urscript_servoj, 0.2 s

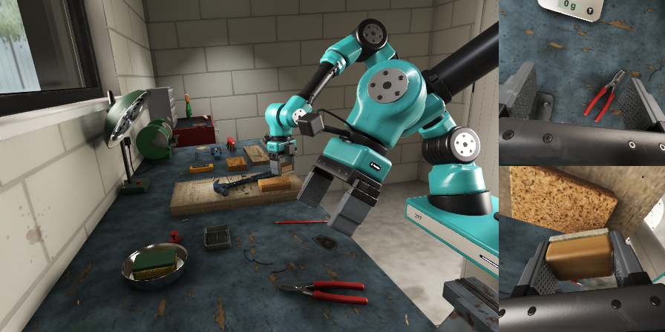R joints -2 28 107 -24 48 79, 589 -308 114, 0 4 -100, -87 -50 -2, 59. L joints -5 22 109 -60 27 52, 687 297 241, 56 7 -82, 8 -100 -3, 94. Camera 849 689 441, -13 -95 -29, -98 16 -8
servoj([-0.0311, 0.4912, 1.8665, -0.4255, 0.8424, 1.3718]) # right
rq_move(94) # right
servoj([-0.0886, 0.3782, 1.8953, -1.0469, 0.4734, 0.9128]) # left
rq_move(0) # left

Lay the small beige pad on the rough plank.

servoj([0.0451, 0.4586, 1.8892, -0.4282, 0.8272, 1.5511]) # right
rq_move(162) # right
